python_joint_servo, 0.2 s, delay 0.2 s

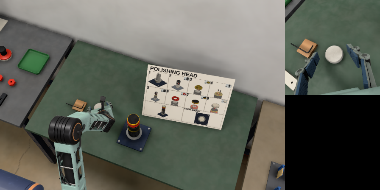R joints -19 29 -24 129 117 34 42, 562 87 58, 58 35 -73, 51 -86 0, 82. Torso joints 305. Base. Camera -153 -289 1614, 47 10 -88, 20 -98 0
arm.servo_j([-0.339, 0.498, -0.416, 2.249, 2.034, 0.594, 0.731])
arm.gripper.move(0.082)
torso.move(0.305)
base.move(0.000, 0.000, 0.000)

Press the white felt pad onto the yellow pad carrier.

arm.servo_j([-0.343, 0.557, -0.413, 2.233, 2.098, 0.620, 0.684])
